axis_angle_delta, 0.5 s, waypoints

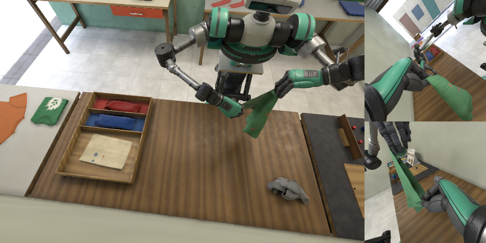R 426 -55 317, -49 60 -63, 75 66 4, 0, tips 15 43 124, 21 51 126, 2 47 124, -12 47 122, -27 49 109. L 430 46 459, -2 -25 -97, 12 96 -26, 0, tips 14 -40 125, 21 -47 125, 6 -49 126, -12 -47 122, -27 -48 110. Base. Camera 889 -288 962, -47 -5 -88, -12 99 1

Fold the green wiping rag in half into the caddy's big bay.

right position: 1.0 -2.0 2.7; rotation: -0.43 -0.79 -0.44 11.9; thumb: 0.5 3.2 -1.7; index: -0.2 -2.0 -0.9; middle: 0.2 -0.8 -0.4; ring: 0.0 0.1 0.0; little: 0.0 0.1 0.0
left position: 0.9 0.8 0.0; rotation: -0.16 -0.02 0.99 13.8; thumb: 0.6 -3.3 -1.7; index: -0.2 1.7 -0.8; middle: -0.1 1.1 -0.6; ring: 0.0 0.0 0.0
